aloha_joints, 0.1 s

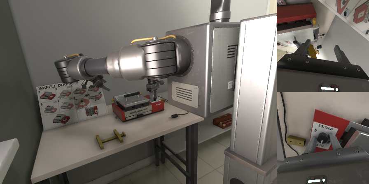R joints 97 2 -115 74 -68 13 -43, 579 -61 85, 1 0 -100, -44 90 -1, 44. L joints 85 39 -78 62 -56 27 15, 716 236 225, 31 -72 -62, 87 -6 50, 80. Torso joints 729. Base. Camera -311 540 452, 85 -45 -27, -49 -87 -9
[1.487, 0.676, -1.368, 1.084, -0.977, 0.473, 0.258, 0.73, 1.694, 0.033, -2.012, 1.285, -1.184, 0.229, -0.755, 0.40, 0.729, 0.000, 0.000, 0.000]

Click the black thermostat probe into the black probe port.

[1.486, 0.676, -1.368, 1.086, -0.977, 0.473, 0.258, 0.73, 1.703, 0.035, -2.007, 1.291, -1.191, 0.234, -0.753, 0.40, 0.729, 0.000, 0.000, 0.000]
